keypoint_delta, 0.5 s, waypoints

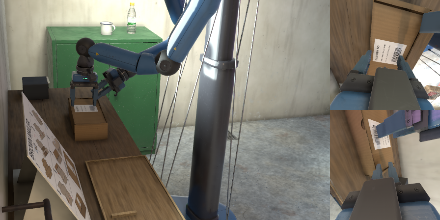R -254 614 1709, -72 50 -48, -50 -85 -14, 21. L -288 615 1598, -5 100 -1, 95 5 30, 76. Base. Camera 708, 2 37 93, 100 -6 0

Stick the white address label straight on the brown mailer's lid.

R465455520559570531482507510 L529469495478511493463483488 B500500500
